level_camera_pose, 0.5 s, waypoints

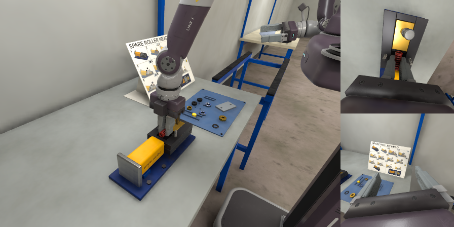R 432 130 902, -92 22 32, 26 -25 93, 94. L 6 366 470, -1 100 0, 83 1 -56, 17. Base. Camera 448, 3 54 84, 100 -6 0
R608533475408522532526475593094 L502592368499600500583501444017 B500500500

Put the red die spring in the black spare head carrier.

R608533475408521532526475593094 L501595368499600500583501444000 B500501500
